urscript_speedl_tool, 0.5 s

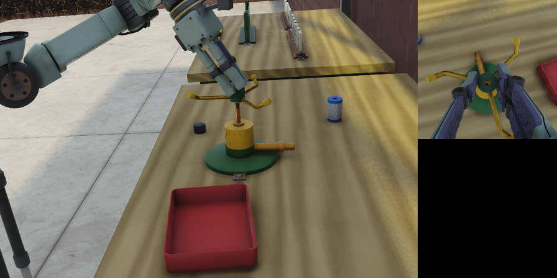R 29 262 851, 51 83 -21, -37 0 -93, 28. Base. Camera 431, -3 41 91, 100 8 0

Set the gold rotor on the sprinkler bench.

speedl(in_tool([0.164, 0.059, 0.069, -0.03, 0.01, 0.05]), a=5)
rq_move(217)
set_base([0.000, 0.000, 0.000])
